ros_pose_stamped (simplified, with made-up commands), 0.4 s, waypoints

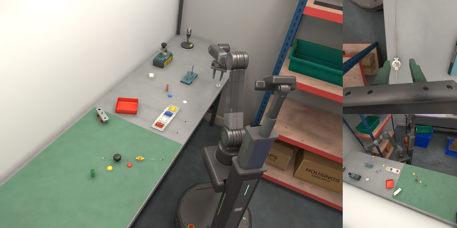R 597 -79 95, 0 0 -100, 57 82 0, 40. Base. Camera -987 702 1228, 72 -22 -66, -22 -97 8
pose: {position: {x: 0.5967, y: -0.0794, z: 0.0955}, orientation: {x: -0.300, y: -0.954, z: -0.001, w: 0.002}}
gripper: {position: 0.0401}
base: {forward: 0.0000, left: 0.0000, turn_left: 0.000}

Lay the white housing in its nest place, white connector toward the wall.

pose: {position: {x: 0.6217, y: -0.1151, z: 0.0473}, orientation: {x: -0.343, y: -0.939, z: -0.001, w: 0.001}}
